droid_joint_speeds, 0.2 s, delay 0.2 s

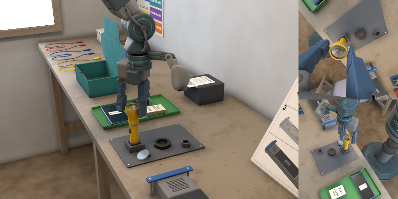R joints 5 40 103 0 37 135, 580 -47 132, 0 0 -100, 64 -77 0, 52. Torso joints 247. Camera 209 -918 590, 38 83 -41, 90 -43 -2

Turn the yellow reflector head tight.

[-0.09, 0.02, -0.03, 0.01, 0.02, -1.96, 0.42, 0.000]
